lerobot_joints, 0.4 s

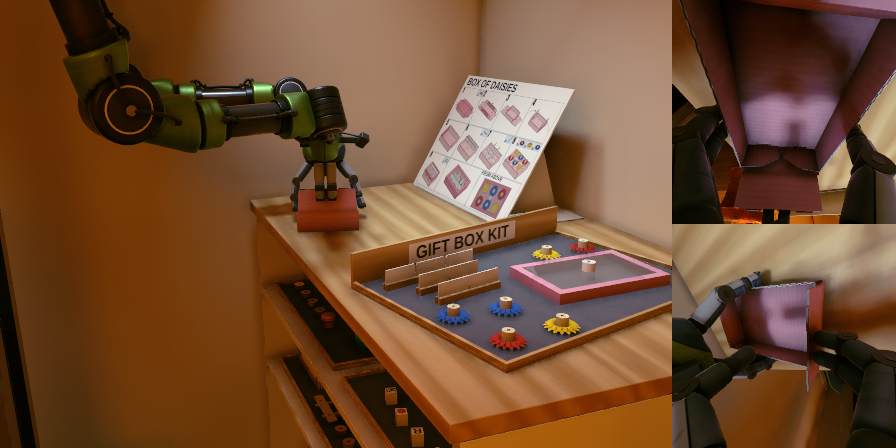R joints -15 9 81 65 -62 102, 549 51 92, 13 45 -89, -24 -85 -46, 59, tips 0 -39 137, 12 37 138, -12 38 138. L joints -3 9 80 26 -53 163, 567 121 35, -7 -27 -96, 96 -28 0, 121, tips 0 75 145, 12 -63 146, -12 -63 147. Torso joints 720. Base. Camera 174 -1280 413, 27 92 -28, 96 -29 -3
{"right_j1.pos": -14.9, "right_j2.pos": 8.6, "right_j3.pos": 81.1, "right_j4.pos": 64.5, "right_j5.pos": -61.6, "right_j6.pos": 102.3, "right_grip.pos": 47, "right_thumb_x.pos": 0.0, "right_thumb_y.pos": -38.7, "right_thumb_z.pos": 137.4, "right_index_x.pos": 11.5, "right_index_y.pos": 37.5, "right_index_z.pos": 137.8, "right_middle_x.pos": -11.5, "right_middle_y.pos": 37.7, "right_middle_z.pos": 137.9, "left_j1.pos": -2.8, "left_j2.pos": 8.5, "left_j3.pos": 79.9, "left_j4.pos": 26.3, "left_j5.pos": -53.1, "left_j6.pos": 163.4, "left_grip.pos": 96, "left_thumb_x.pos": 0.0, "left_thumb_y.pos": 75.3, "left_thumb_z.pos": 144.6, "left_index_x.pos": 11.5, "left_index_y.pos": -63.2, "left_index_z.pos": 146.1, "left_middle_x.pos": -11.5, "left_middle_y.pos": -63.4, "left_middle_z.pos": 147.1, "t1.pos": 720.3, "forward.pos": 0.0, "left.pos": 0.0, "turn_left.pos": 0.0}

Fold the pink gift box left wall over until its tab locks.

{"right_j1.pos": -14.6, "right_j2.pos": 8.5, "right_j3.pos": 81.1, "right_j4.pos": 64.7, "right_j5.pos": -61.7, "right_j6.pos": 102.0, "right_grip.pos": 36, "right_thumb_x.pos": 0.0, "right_thumb_y.pos": -26.7, "right_thumb_z.pos": 129.4, "right_index_x.pos": 11.5, "right_index_y.pos": 36.6, "right_index_z.pos": 137.5, "right_middle_x.pos": -11.5, "right_middle_y.pos": 25.6, "right_middle_z.pos": 130.9, "left_j1.pos": -2.8, "left_j2.pos": 8.6, "left_j3.pos": 79.7, "left_j4.pos": 26.2, "left_j5.pos": -53.2, "left_j6.pos": 163.6, "left_grip.pos": 84, "left_thumb_x.pos": 0.0, "left_thumb_y.pos": 62.3, "left_thumb_z.pos": 149.6, "left_index_x.pos": 11.5, "left_index_y.pos": -51.7, "left_index_z.pos": 147.9, "left_middle_x.pos": -11.5, "left_middle_y.pos": -54.4, "left_middle_z.pos": 149.1, "t1.pos": 720.2, "forward.pos": 0.0, "left.pos": 0.0, "turn_left.pos": 0.0}
